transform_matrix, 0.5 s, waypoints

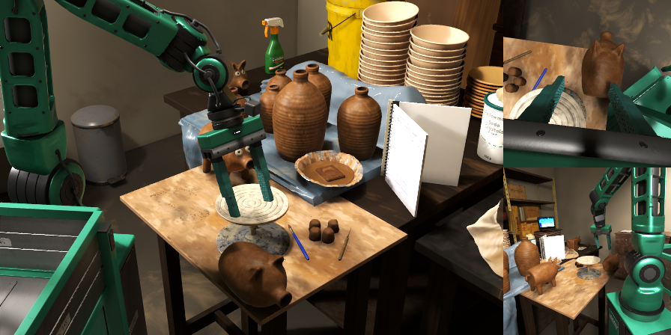R 255 -494 185, -26 -28 -92, -70 71 -2, 76. Camera -724 -623 830, 86 11 -49, 12 -99 -2
matrix: -0.665 -0.702 -0.256 0.255 -0.643 0.712 -0.282 -0.494 0.380 -0.023 -0.925 0.185; gripper: 0.076

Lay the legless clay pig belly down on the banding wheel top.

matrix: -0.620 -0.714 -0.325 0.215 -0.631 0.700 -0.334 -0.477 0.466 -0.002 -0.885 0.176
